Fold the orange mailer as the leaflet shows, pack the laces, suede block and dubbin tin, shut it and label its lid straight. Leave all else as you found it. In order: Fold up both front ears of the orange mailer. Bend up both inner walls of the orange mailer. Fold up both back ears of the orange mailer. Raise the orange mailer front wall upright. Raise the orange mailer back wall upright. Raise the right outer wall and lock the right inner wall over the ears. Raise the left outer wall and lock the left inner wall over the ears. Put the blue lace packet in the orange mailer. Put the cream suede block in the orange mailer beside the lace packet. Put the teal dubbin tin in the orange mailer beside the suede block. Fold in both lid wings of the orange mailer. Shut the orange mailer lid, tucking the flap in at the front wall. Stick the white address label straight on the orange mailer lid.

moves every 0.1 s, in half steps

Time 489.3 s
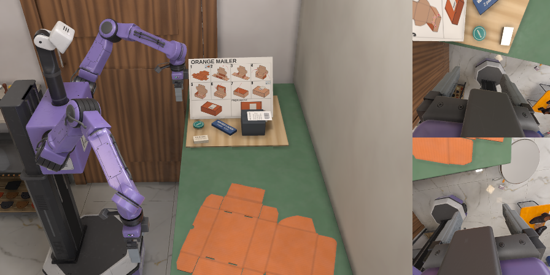C537 R439763461500600500500500400094e398677527 L463744662500600500501500400094e389679699

hold
R500494500 L500494500
R500480500e500482500 L500480500e500482500
R500462500e500464500 L500462500e500464500
R498446500e500448500 L500446500e500448500
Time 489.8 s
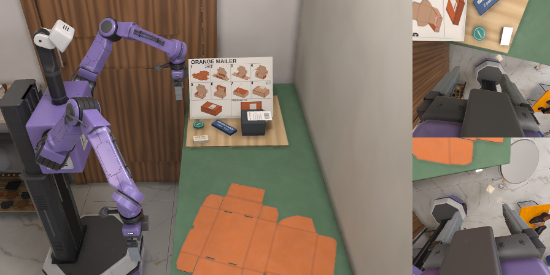C537 R439761461500600500500500400094e398675527 L464742662500600500501500400094e389677699

R498444500e500444500 L498444500e500444500
R498450500e502446500 L498450500e500446502
R500468500e502462498 L500468500e500462502
hold
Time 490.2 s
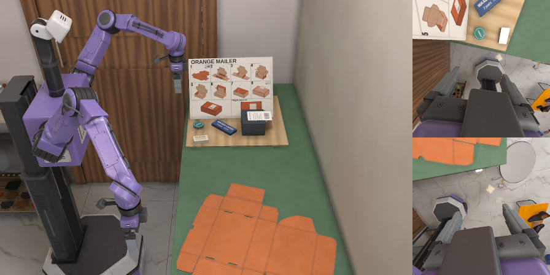C537 R439752461501600500500500400094e398666527 L463733662500600500501500400094e389668699

hold
hold
hold
R503504514 L498510482
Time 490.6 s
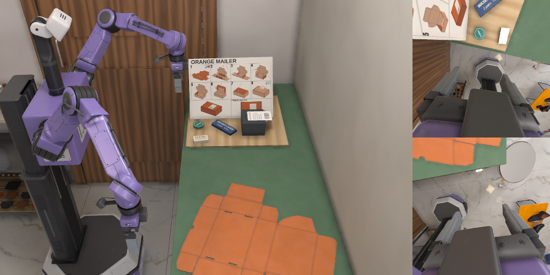C537 R439752461500600500500500400094e398665527 L464733662500600500501500400094e389667699

R508512529 L497524462
R516522552502502500500 L495546434498502500500
R524530569 L497560411
R524534581502502502500 L496572397498504500500e542508453
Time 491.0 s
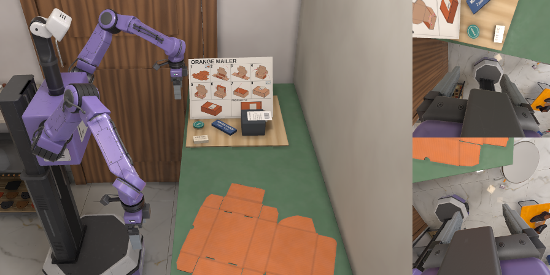C537 R441754467501600501500501400094e398665531 L463738653500600500500500400094e392667695

R525536587502502502500 L492574389498504500500e547512448
R525536587502504500500 L492576389
R525536587504504499500e512506549 L492576387496502499500
R525536585 L494576387496502499500
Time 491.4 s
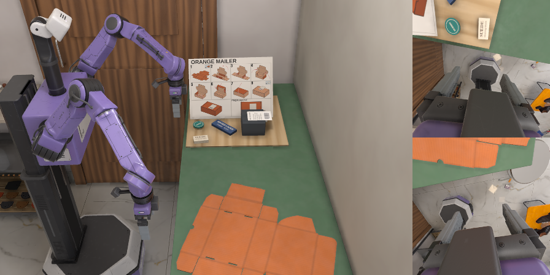C537 R446760482500600502498502400094e400665539 L462751635499600499499499400094e400669685

R525540585 L494576387496504499500
R525544583502502500500 L494576387
R524548581 L494576387496504499500
R523552577504502499500 L494576389e541540420
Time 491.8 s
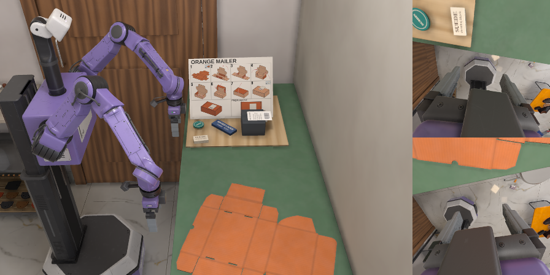C537 R450768495500600503497503400094e402667546 L461764617499600498497498400094e407673672

R523556575 L492576389e539548421
R520562571502502502500 L492576389496502499500
R520562567502502502500 L495576391
R518554558e521526524 L496566407
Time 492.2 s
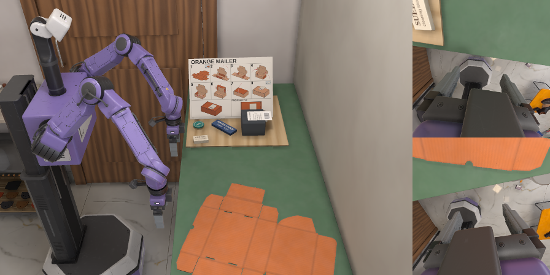C537 R453777507500600504496504400094e405671550 L460776599499600496496496400094e413682658

R513542544502502500500 L495552425498502498500
R507526527 L497530454
hold
R501504506
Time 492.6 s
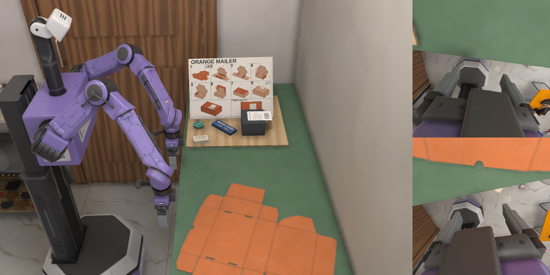C537 R455783513500600505495505400094e407673553 L459783589500600496495496400094e415687650

hold
hold
L500500500
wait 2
B501500496
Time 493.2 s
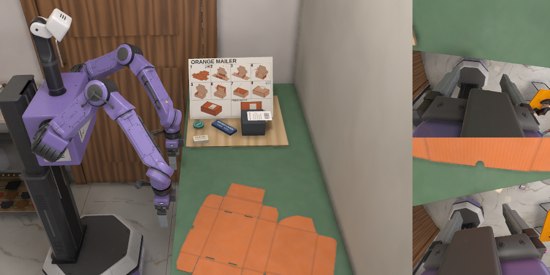C537 R455783513500600505495505400094e408673553 L459783589500600495495495400094e415687650

B503500484
B506500467
R499500496 L499500496 B508500451
B510499440
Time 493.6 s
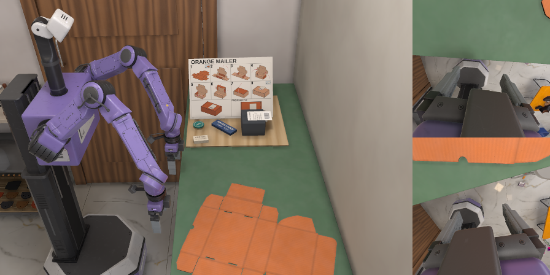C537 R451783506500600504488504401094e405673547 L460783581500600495489495401094e421687643

R497500496 L499500494 B511499433
R498500498 B512499431
B512499435
B510499443
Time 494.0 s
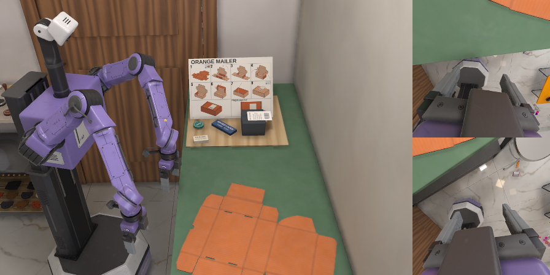C537 R432783482501600505467505406094e397673533 L457783553499600495467495406094e432687625

L500500502 B508500456
B505500472
R501498504 B503500488
R503498505 L501500506 B508500501
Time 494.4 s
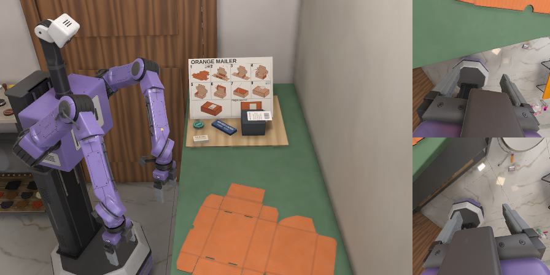C537 R422783473502600505458505409094e393673528 L454783542498600496458496409094e436687615

B521500509
L506502501 B537500514
B549501518
B556501521
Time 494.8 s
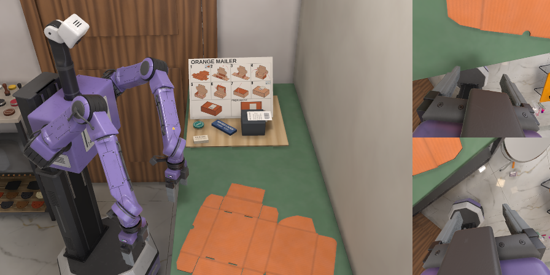C537 R440783472502600504461505408094e408673525 L469783541499600495461495408094e448687614

L504502501 B557501520
B554501518
B547501517
L496498501 B535500513
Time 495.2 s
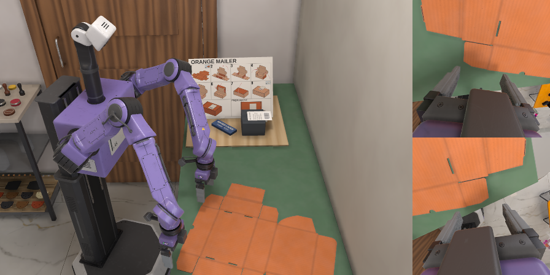C537 R469783470501600505467505406094e434673521 L495783541498600495467495406094e469687612

B520500507
hold
hold
hold
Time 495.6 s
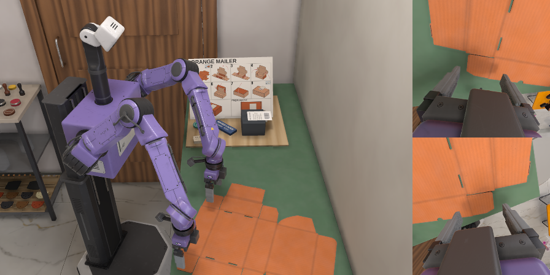C537 R476783469501600505468505405094e440673520 L500783541499600495468495405094e474687612

hold
hold
hold
hold
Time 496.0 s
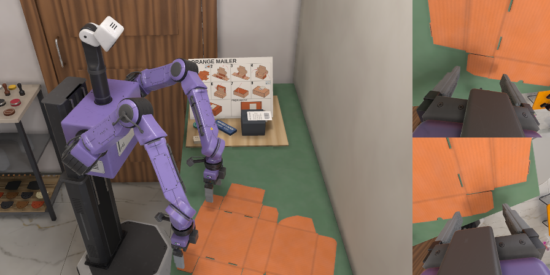C537 R476783469501600505468505405094e440673520 L500783541499600495468495405094e474687612

hold
R502518502 L502518502
R507540503 L507540503
R509562502 L509562502
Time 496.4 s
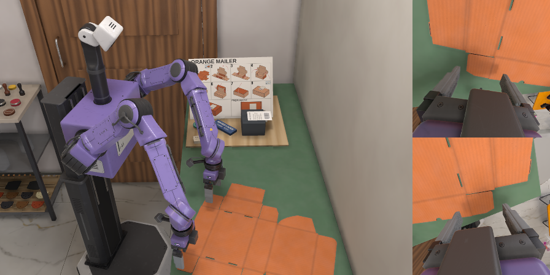C537 R476785470501600505468505405094e441675520 L500785541499600495468495405094e474689611

R508572500500500498500 L506572501
R504564501 L504564501
R502548502 L500548502
R500530502 L500530502
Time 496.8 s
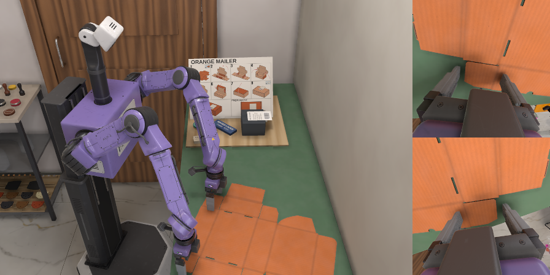C537 R477796470502600505468505405094e445680516 L501796541499600496468495405094e476694609

R500518502 L500518502
R498518502 L500518500
hold
hold
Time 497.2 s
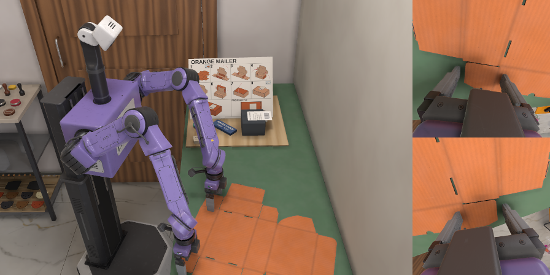C537 R477796469502600502468503405094e445680516 L501796541500600497468497405094e475695608

hold
R497508505 L496508499
R495502507 L491502498495498503500
R496500513e496496503 L489500494
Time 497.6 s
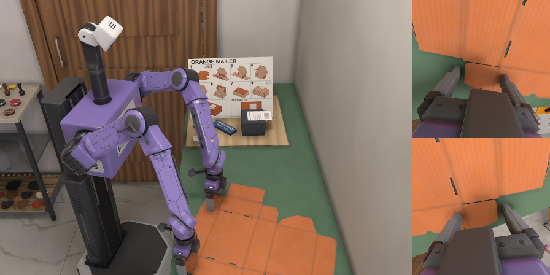C537 R477796470502600502468503405094e445680516 L501796541500600497468497405094e475695608

R498500519e499498506 L487500488
R500500522504500499500e502498508 L484500483
R504502522e502498508 L488502480
R505500513 L493502483
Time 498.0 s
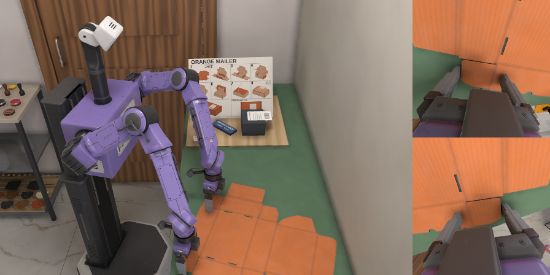C537 R477796472502600504468504405094e445680518 L499796540499600496468495405094e475695607

R504500509 L496500493500500500500
R504500520502498500500 L496500509498498500500
R503500538502496500500 L491500528498496500500e507482525
R504500562502494500500e488482521 L486498554496494501500
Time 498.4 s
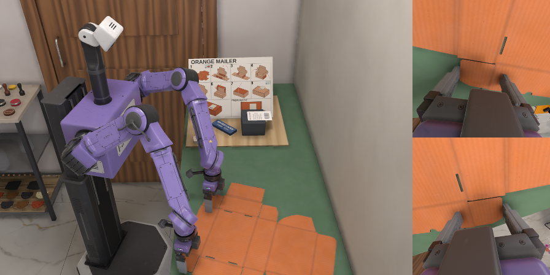C537 R477796474502600503468504405094e445679520 L499796540499600497469496405094e475693608

R506500582502492500500e481474518 L485498576498492500500
R507500596502490500500e476468513 L483498589496492503500
R508498600504490499500e476470513 L482498593498490502500
R508498600504490499500e479474516 L480498594498490502500
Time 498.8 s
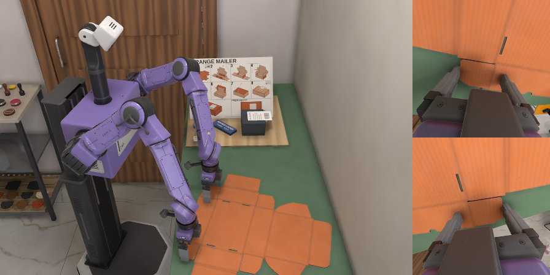C537 R478796485501600503472503404094e442675523 L497796553499600496473496404094e475686616

R506500601504490499500e481478516 L480498594498490500500
R506500601504488499500e482480514 L482498593496490501500
R508500602502488500500e482482512 L482498595496490501500
R508500602502490500500e485484509 L482498595496490503500
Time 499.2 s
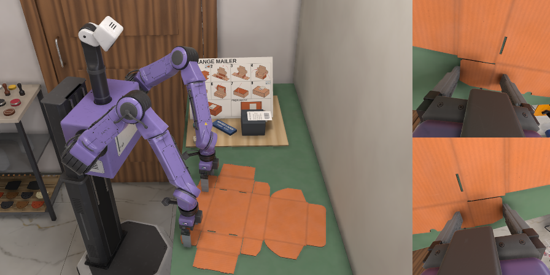C537 R479796503501600503478503402094e439672527 L494796571500600496479496402094e474679626

R507500598502490500500e487488509 L481500591498490502500
R507500584504492499500e491490508 L484500575
R505500564504492499500e493494505 L489500555498494500500
R504500540e496496501 L492498530
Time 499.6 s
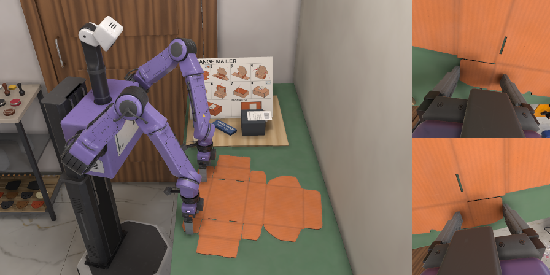C537 R480796516501600503483503402094e437670529 L492796585499600496483496402094e473674634

hold
R500500512
L499498496
hold
hold
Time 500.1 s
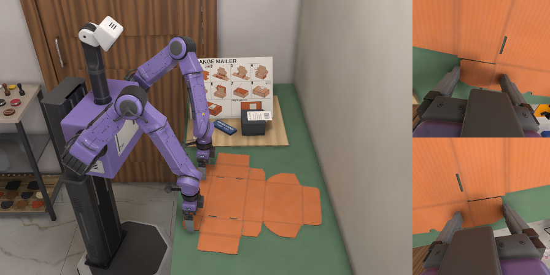C537 R480796518501600503484504401094e437670530 L491796587500600496484496401094e472674635

Re499498484
R501500506e497496466
Re496496448
Re496496440
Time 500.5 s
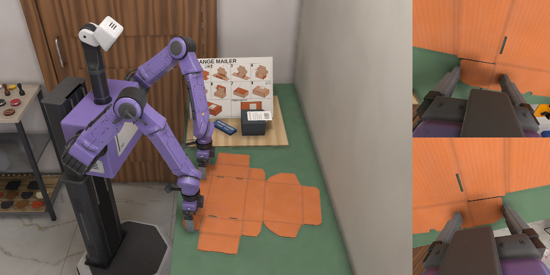C537 R480796518501600503484504401094e437670526 L491796587500600496484496401094e472674635

Re495498436
Re493500436
Re495502442 L500500492
R503500504 L500500490
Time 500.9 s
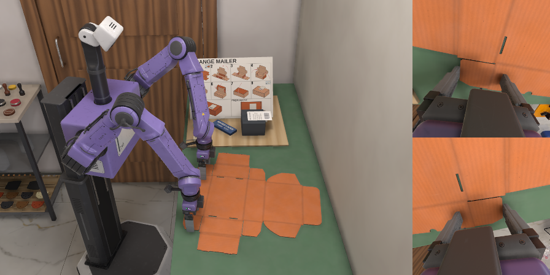C537 R480796518501600503484504401094e436669517 L491796587500600496484496401094e472674635

R503500504498500500500 L500500488502500500500
R503500504488500502500 L500498488510500498500
R501496506480500504500e504498560 L500494490520500496500
R502492508474500503500 L500490490524500495500
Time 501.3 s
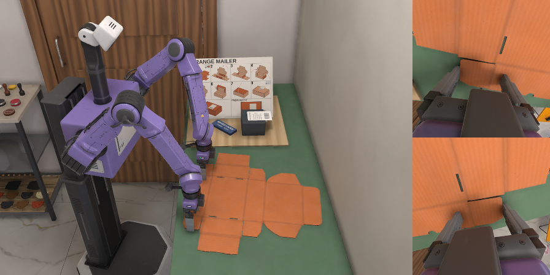C537 R480796518500600498484498401094e436669520 L491796587500600502484502401094e471673631

R502486510480500502500 L500484488520500496500
R503472514494498501500 L498472482506500499500
R504460520510498498500 L497458476490500502500
R505448527522500496500 L496446470476500503500
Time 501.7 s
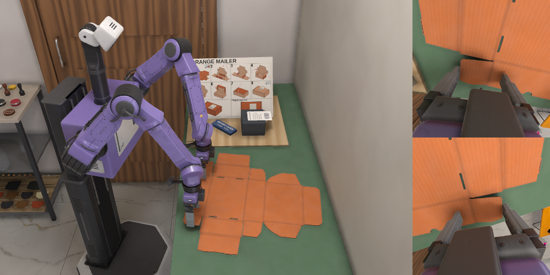C537 R480792519499600490484490402094e434667527 L491792586501599510484510402094e468671627

R505446534530500496500 L495442464470500504500
R506448540530500496500 L494446460468500504500
R507454544532500496500 L493452454468500504500
R510458549534500495500 L492456449467500507500
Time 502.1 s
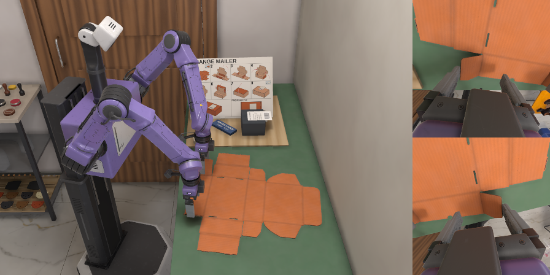C537 R481781524502600506483506402094e428663517 L490782580499600494484494402094e467668637

R510466551538500495486 L493466446463500507486
R510482549540500494500 L494480448461500508500
R509500543542500494462 L495500454458500506471
R507520535542500494500 L497518462459500508500
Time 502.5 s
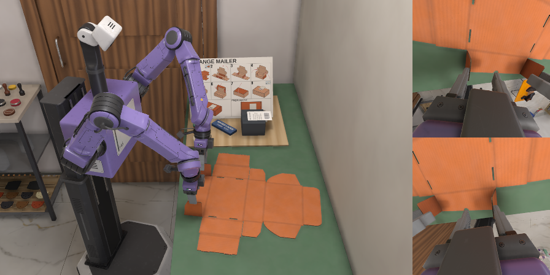C537 R482777532505596526484526405054e424663506 L489777572496596474484473405054e469670646

R505532527540500494480 L498530470461498508480
R505546524534500495500 L497546476467500507500e543556540
R507548525528500497500 L498546472472500503500
R504546532520500496500 L494546469480500502500
